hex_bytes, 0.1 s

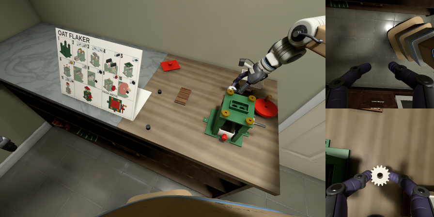R 319 488 472, -35 92 17, 35 -4 94, 25, tips 0 -21 146, 0 21 146. L -363 316 136, 0 100 0, 95 0 -30, 30, tips 0 24 146, 0 -23 146. Base. Camera 571, 0 80 59, 100 0 0

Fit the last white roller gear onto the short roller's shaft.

8497E171B80B8A16A6EAC8008008008008008008018057FE800800800C3B800800800800800800800800800
